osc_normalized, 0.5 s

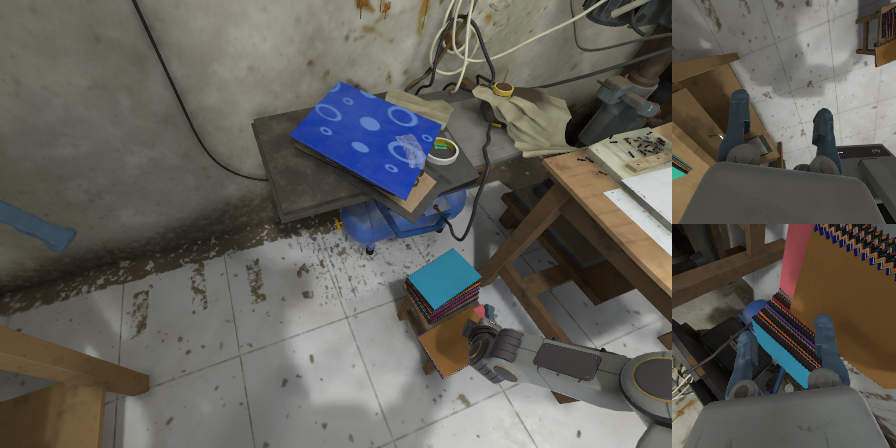R 447 -375 381, 61 -39 -69, -57 39 -72, 64. L 413 291 890, 14 -4 -99, -30 -96 0, 72. Base. Head -3 54. Camera 232 -4 1127, 58 -3 -81, -5 -100 0

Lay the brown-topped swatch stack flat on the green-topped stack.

[-0.276, 0.594, -0.027, -0.075, -0.213, -0.016, -0.78, 0.000, 0.000, 0.000, 0.000, 0.000, 0.000, -0.99, 0.000, 0.000, 0.000, 0.000, 0.000]
